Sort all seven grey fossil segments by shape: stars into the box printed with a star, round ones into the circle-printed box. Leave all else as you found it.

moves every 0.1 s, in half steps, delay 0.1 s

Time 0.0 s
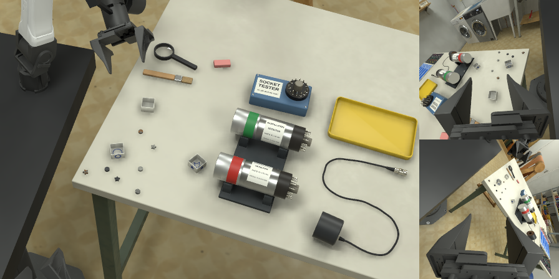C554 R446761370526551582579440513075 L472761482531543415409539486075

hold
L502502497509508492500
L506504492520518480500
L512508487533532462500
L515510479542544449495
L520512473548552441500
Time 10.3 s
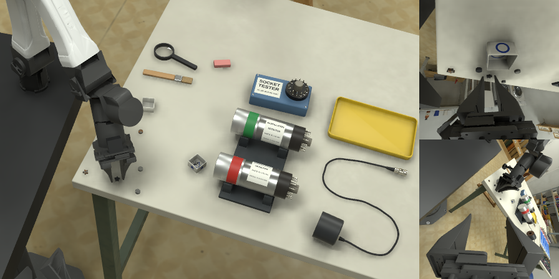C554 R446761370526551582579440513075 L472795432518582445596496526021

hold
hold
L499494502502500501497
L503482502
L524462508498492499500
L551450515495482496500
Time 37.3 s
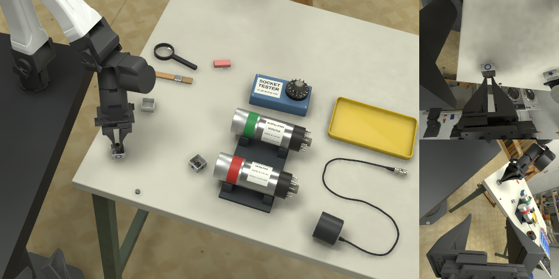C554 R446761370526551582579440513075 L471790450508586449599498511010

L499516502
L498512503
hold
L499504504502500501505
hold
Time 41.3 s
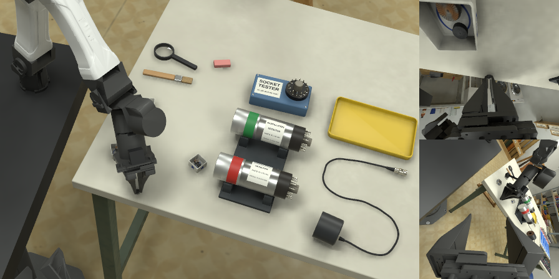C554 R446761370526551582579440513075 L484795425519580443596496527010

L491462516497504500500
L482452534496508499500
L469458559494512498500
L459472579493514500500
L453486587493516500500
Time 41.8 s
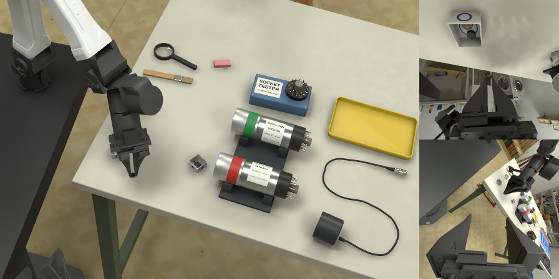C554 R446761370526551582579440513075 L480786433517578440597496522010

L454496583494514501500
L460504568494512501500
L469510549497510500500
L480512530497506500500
L488510516497504500500
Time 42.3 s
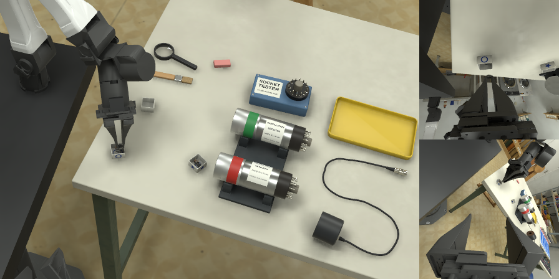C554 R446761370526551582579440513075 L472786448512576436599496514010

hold
L497504500
hold
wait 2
L498506496
L496514495500502500500
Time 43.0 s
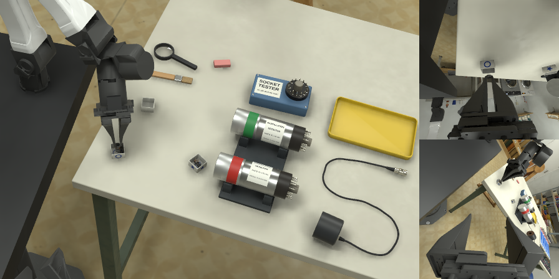C554 R446761370526551582579440513075 L471788450511575435599497513010

L498518496
L500520497
L502516497
L504512495
L504506495
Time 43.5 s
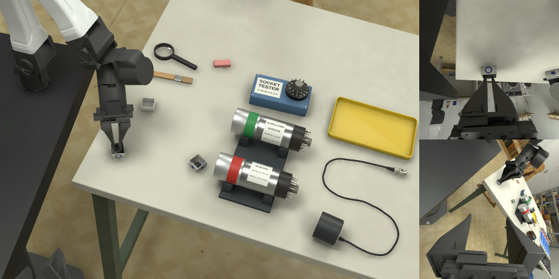C554 R446761370526551582579440513075 L470791449510575435599497512010

L502502497500498500504
hold
hold
hold
hold
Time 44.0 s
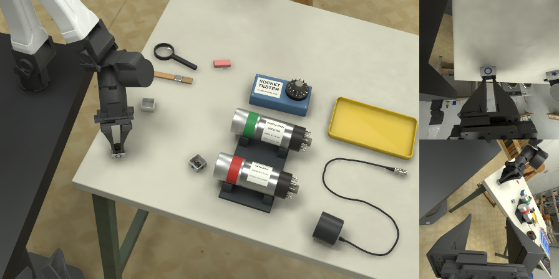C554 R446761370526551582579440513075 L471792448510575435599497512014

hold
L500484500
L500464500
L499436502504500501500
L492418507507500500500
L487404515510498500500
L479404522512498501540
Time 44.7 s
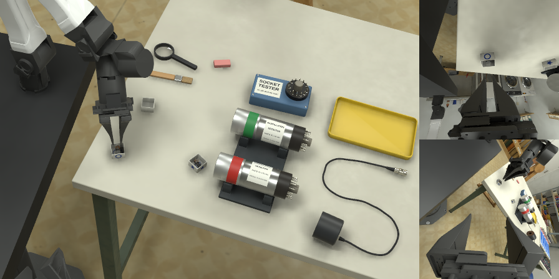C554 R446761370526551582579440513075 L470782448510576436599496512014

L478420523510498503540
L477440521508500503540
L484462515506500502525
L490476510
L495490506
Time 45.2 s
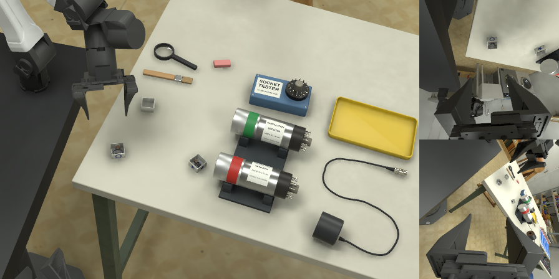C554 R446761370526551582579440513075 L466765452510580441599497512075

hold
hold
hold
hold
hold
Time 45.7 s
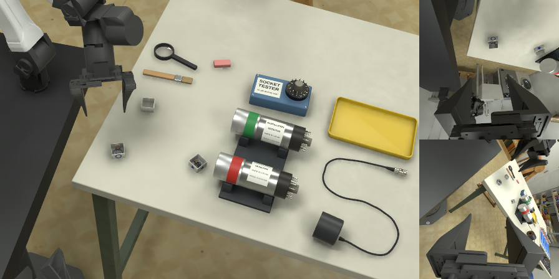C554 R446761370526551582579440513075 L465764453510581442599497512075

hold
hold
hold
hold
hold
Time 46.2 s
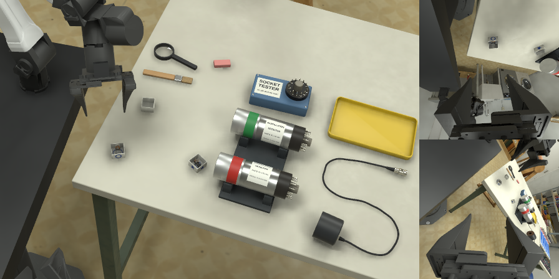C554 R446761370526551582579440513075 L465764453510581442599497512075

done
